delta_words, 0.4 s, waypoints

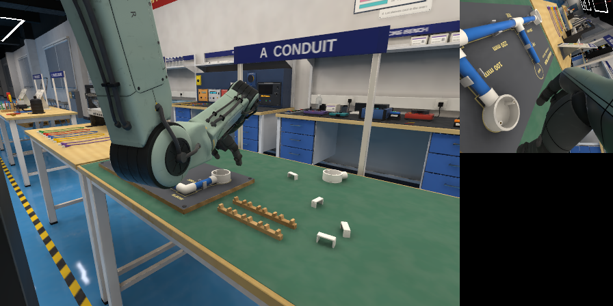R -13 250 830, 26 90 35, -75 -4 66, 52, tips 19 7 149, 20 104 150, 8 53 89, -13 48 79. Camera 337, 0 27 96, 100 1 0

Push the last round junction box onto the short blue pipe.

R right 44 up 1 away 45 tipnear 4 cw 23 tipleft 4t500500500i500500500m500500499r500500501
